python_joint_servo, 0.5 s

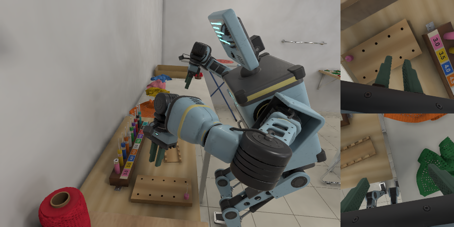R joints 133 59 -66 132 -77 106 -106, 396 -250 227, 26 0 -97, 0 -100 0, 110. L joints 141 60 -102 114 -94 95 -79, 501 343 127, 16 21 -96, 76 -65 -1, 21. Torso joints 346. Base. Camera 429 841 567, 5 -89 -45, -100 -8 4
right.servo_j([2.322, 1.032, -1.158, 2.302, -1.346, 1.858, -1.847])
right.gripper.move(0.110)
left.servo_j([2.458, 1.050, -1.775, 1.981, -1.639, 1.653, -1.371])
left.gripper.move(0.021)
torso.move(0.346)
base.move(0.000, 0.000, 0.000)

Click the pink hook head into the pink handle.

right.servo_j([2.329, 1.029, -1.154, 2.299, -1.340, 1.863, -1.846])
left.servo_j([2.507, 1.263, -1.800, 2.188, -1.565, 1.830, -0.698])
torso.move(0.344)
